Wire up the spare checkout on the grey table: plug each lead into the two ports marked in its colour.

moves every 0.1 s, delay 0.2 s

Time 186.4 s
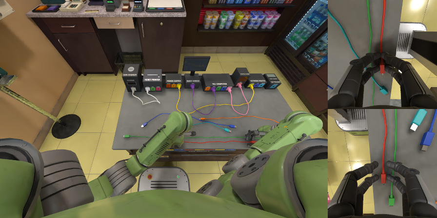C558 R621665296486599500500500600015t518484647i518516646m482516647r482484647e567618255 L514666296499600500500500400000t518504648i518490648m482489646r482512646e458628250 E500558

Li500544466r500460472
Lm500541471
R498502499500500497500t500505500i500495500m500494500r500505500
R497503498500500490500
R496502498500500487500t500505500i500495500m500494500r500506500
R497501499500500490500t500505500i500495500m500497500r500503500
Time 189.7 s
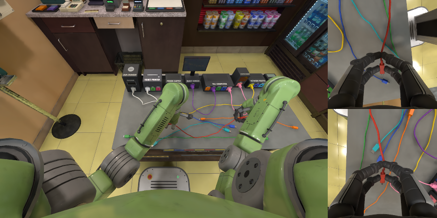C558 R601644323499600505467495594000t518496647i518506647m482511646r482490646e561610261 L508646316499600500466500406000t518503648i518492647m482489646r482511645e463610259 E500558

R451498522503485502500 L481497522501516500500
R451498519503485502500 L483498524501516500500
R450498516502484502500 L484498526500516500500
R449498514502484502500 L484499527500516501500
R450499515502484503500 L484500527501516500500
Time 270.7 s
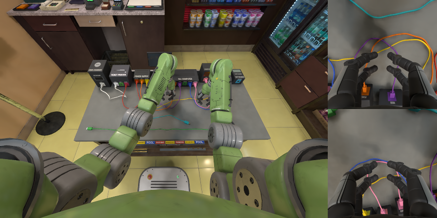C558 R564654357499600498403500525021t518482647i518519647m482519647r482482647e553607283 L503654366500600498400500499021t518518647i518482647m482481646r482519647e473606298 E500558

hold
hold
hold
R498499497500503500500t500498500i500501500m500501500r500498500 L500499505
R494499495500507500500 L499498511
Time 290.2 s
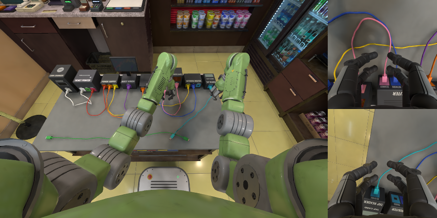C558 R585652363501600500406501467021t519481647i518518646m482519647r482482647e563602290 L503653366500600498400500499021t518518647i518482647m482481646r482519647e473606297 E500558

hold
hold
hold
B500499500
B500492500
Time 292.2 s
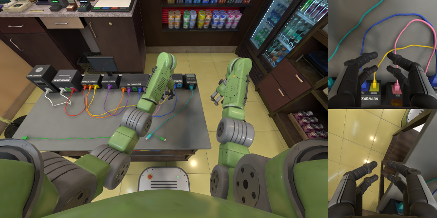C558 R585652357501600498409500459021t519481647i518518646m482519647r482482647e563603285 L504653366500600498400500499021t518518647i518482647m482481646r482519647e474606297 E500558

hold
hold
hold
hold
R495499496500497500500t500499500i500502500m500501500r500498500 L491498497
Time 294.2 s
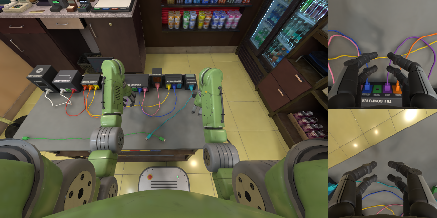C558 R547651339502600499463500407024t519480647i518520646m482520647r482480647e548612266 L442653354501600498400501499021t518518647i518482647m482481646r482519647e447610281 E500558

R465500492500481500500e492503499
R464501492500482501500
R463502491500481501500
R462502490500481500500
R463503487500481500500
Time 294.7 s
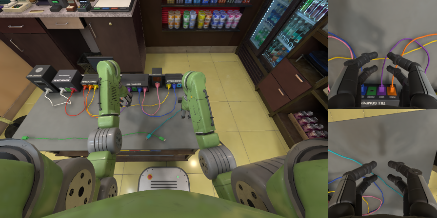C558 R529651334503600500496500400024t519480647i518520646m482520647r482480647e544612262 L439653353500600498400500499021t518518647i518482647m482481646r482519647e446610280 E500558

R463502485500481501500
R464503484499481501500
R464503483500482500500
R465504481500481500500
R466504479500481501500
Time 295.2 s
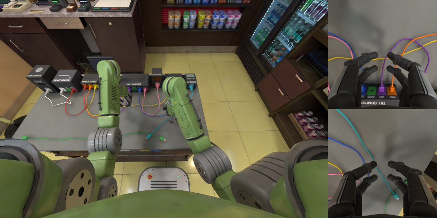C558 R510652328503600501531500405024t519480647i518520646m482520647r482480647e540613261 L439653353500600498400500499021t518518647i518482647m482481646r482519647e446610280 E500558

R467504477500481501500
R468503477500482501500
R470504477499482501500
R473504478500483500500
R479503483500487500500
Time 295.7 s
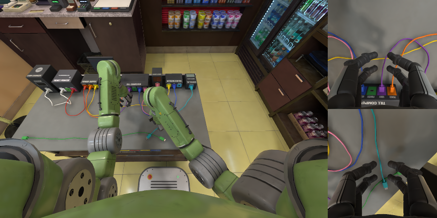C558 R492654317503600502561500421024t519480647i518520646m482520647r482480647e536614258 L439653353500600498400500499021t518518647i518482647m482481646r482519647e446610280 E500558

R486501489500491501500
R493500494500495501500
hold
R500499499
R500499499
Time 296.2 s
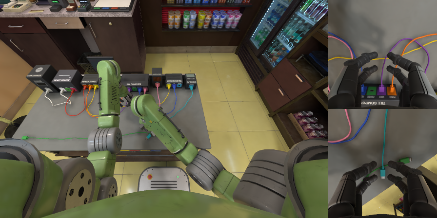C558 R482656310502600502576500435024t519480647i518520646m482520647r482480647e534615257 L439653353500600498400500499021t518518647i518482647m482481646r482519647e446610280 E500558

hold
R500500499500499500500
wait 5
R502500500 L501499499
L502499499
R502500499
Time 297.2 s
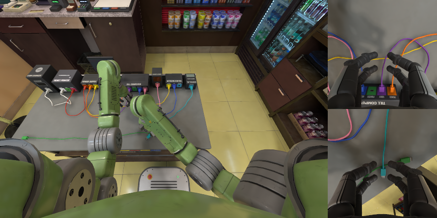C558 R481656310502600502577500436024t519480647i518520646m482520647r482480647e534615257 L439653353500600498400500499021t518518647i518482647m482481646r482519647e446610280 E500558

hold
hold
R500502498503501501500t500502500i500498500m500498500r500502500
R500505497507502501500t500504498i500495498m500494498r500506498
R500510495511502502500t500501500i500498500m500498500r500502500
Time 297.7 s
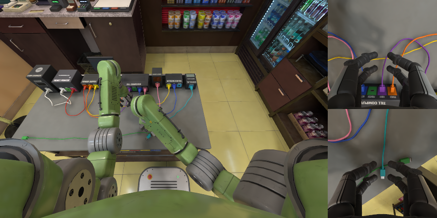C558 R482656310502600502577500436024t519480647i518520646m482520647r482480647e534615257 L439653353500600498400500499021t518518647i518482647m482481646r482519647e446610280 E500558

R500512494513502502500
R500514494510501502500
R500513497506501501500
R501511499
R500506499
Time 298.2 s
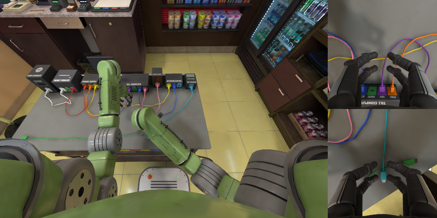C558 R481661309499598519575513435020t519482647i518518646m482517647r482482646e539623250 L439653353500600498400500499021t518518647i518482647m482481646r482519647e446610280 E500558

R500503499 L500499500
hold
hold
hold
Rm500501500
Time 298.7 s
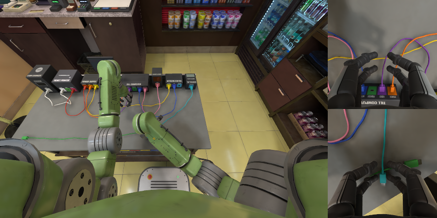C558 R481664309499598521574514435020t519482647i518518646m482517647r482482647e540625249 L439652353500600498400500499021t518518647i518482647m482481646r482519647e446610280 E500558

R502499499
R503499497
R503500497498500499500
R502501497496500495500
R502502498494500493500
R501503499493500493500
R501503499495500494500
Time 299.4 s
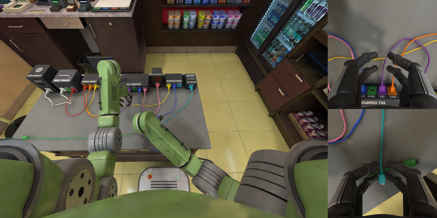C558 R482665308502598518575510434020t519482647i518518646m482518646r482482647e539624250 L439652353500600498400500499021t518518647i518482647m482481646r482519647e446610280 E500558

hold
Rm500502501
hold
Rm500502501
R502502499497500503500t500505500i500495500m500496500r500504500
R502502500491500507500
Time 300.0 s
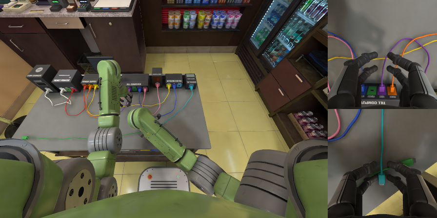C558 R483665307510599511575500434020t519482647i518518646m482517646r482482646e535620253 L439652353500600498400500499021t518518647i518482647m482481646r482519647e446610280 E500558

R502502501489500509500t500505500m500496500r500505500
R502501501493500506500t500505500i500495500m500496500r500505500
Rt500505500i500495500m500501500r500499500
R501500499500500501500t500505500i500495500
Rt500505500i500495500
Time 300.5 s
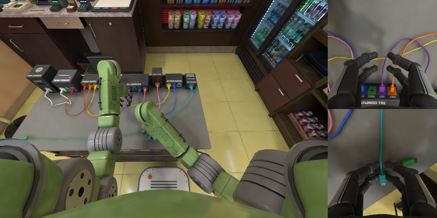C558 R483666308500600500575500434009t519488647i518513646m482515647r482485647e536621255 L439653353500600498400500499021t518518647i518482647m482481646r482519647e446610280 E500558

Rt500505500i500495500
Rt500506500i500495500
Rt500507499i500493499
Rt500508497i500490496m500492498r500508498
Rt500520488i500472484m500474488r500526488
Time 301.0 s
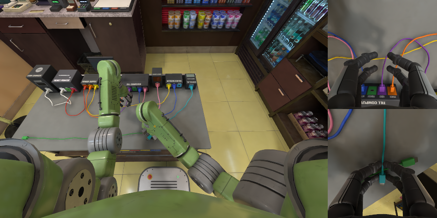C558 R483666308499600500575500434000t519493648i518509648m482515647r482483647e536621255 L439652353500600498400500499021t518518647i518482647m482481646r482519647e446610280 E500558

Rt500531480i500458470m500461476r500539477
Rt500534476i500454464m500458471r500542471
Rr500541472
Rt500530478i500459467
hold
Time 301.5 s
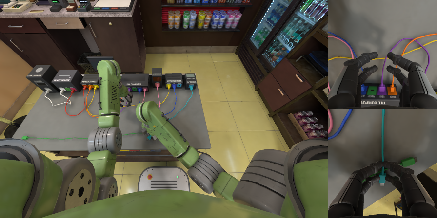C558 R483666308499600499575500434000t519497646i518505646m482513646r482487646e536621255 L439652353500600498400500499021t518518647i518482647m482481646r482519647e446610280 E500558

hold
R501495500500501500500
R501490503500502500500
R504481508500506500500
R509475513500511500500
R514476515500516500500
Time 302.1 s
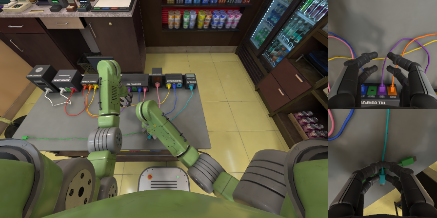C558 R483664308499600499574500433000t519497646i518505646m482512646r482487645e536620255 L439652353500600498400500499021t518518647i518482647m482481646r482519647e446610280 E500558

R517482517500518500500
R518488519500519500500
R517493520500519500500
R516495520500519500500
R516496519500519499500
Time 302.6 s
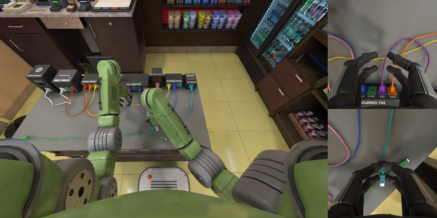C558 R490654317499600499553500415000t519497646i518505646m482512646r482487645e536615259 L439652353500600498400500499021t518518647i518482647m482481646r482519647e446610280 E500558

R516497519500520499500
R515498519501520500500e501496511
R515498520501519500500e501495510
R516498519501519500500
R515499519500519500500
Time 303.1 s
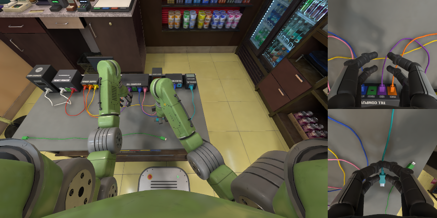C558 R498653327499600499521500402000t519497646i518505646m482512646r482487645e536614264 L439653353500600498400500499021t518518647i518482647m482481646r482519647e446610280 E500558

R514499519500519500500
R514498520501519500500
R515499520501519499500
R515499519501519499500
R514499519500520500500
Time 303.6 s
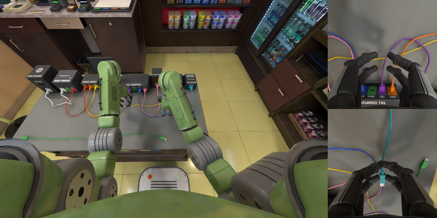C558 R505653338499600500486500401000t519497646i518505646m482512646r482487645e536614271 L439653353500600498400500499021t518518647i518482647m482481646r482519647e446611280 E500558

R513499519500520500500
R513500520501519500500
R513500520501519500500
R513499520501519500500
R513499520500519500500
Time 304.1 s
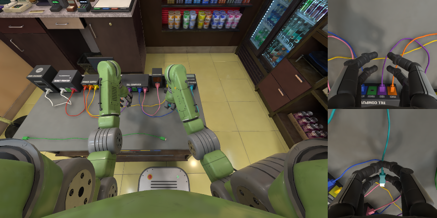C558 R512653349499600500453500412000t519497646i518505646m482512646r482487645e536615279 L439653353500600498400500499021t518518647i518482647m482481646r482519647e446611280 E500558

R513499520500519500500
R513500520501519500500
R513500520501519500500
R512500520501519500500
R512500520501520500500
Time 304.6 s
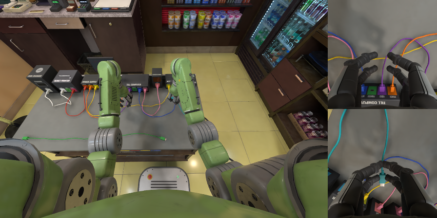C558 R519653360500600500425500433000t519497646i518505646m482512646r482487645e537614288 L439653353500600498400500499021t518518647i518482647m482481646r482519647e446611280 E500558

R512501521501520500500
R512502521501519500500
R511505521500519500500
R509508520500519500500
R507509518501519500500
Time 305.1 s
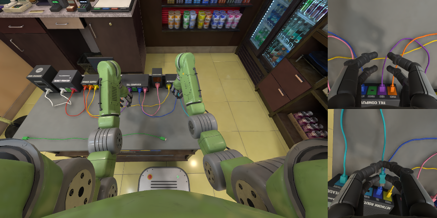C558 R525654371500600501407500463000t519497646i518505646m482512646r482487645e539614297 L439653353500600498400500499021t518518647i518482647m482481646r482519647e446611280 E500558

R504510516501518500500
R501508511501514500500
R499505506501509500500
R499502502501505500500
R500500500
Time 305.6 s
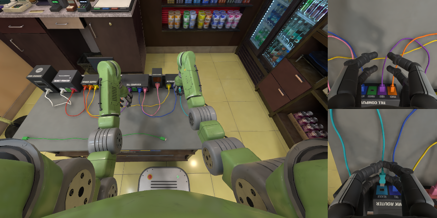C558 R528659380500600500400500494000t519497646i518505646m482512646r482487645e539612305 L439653353500600498400500499021t518518647i518482647m482481646r482519647e446611279 E500558

hold
hold
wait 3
R500499503498499499500
R500499506497497498500
R500498507497496498500
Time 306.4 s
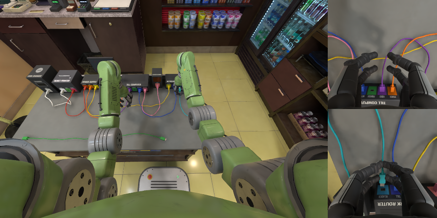C558 R528660381500600501400500499000t519497646i518505646m482512646r482487645e539612305 L439653353500600498400500499021t518518647i518482647m482481646r482519647e446611279 E500558

R501499505
R501498504499499499500
R501499503
R500498504
R501499503501500500500
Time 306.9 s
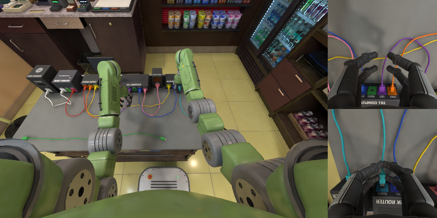C558 R528660384503600496400503495000t519497646i518505646m482512646r482487645e538606310 L439653353500600498400500499021t518518647i518482647m482481646r482519647e446611279 E500558

R501498504
R501499504
R500499505
R501498505
R501498505
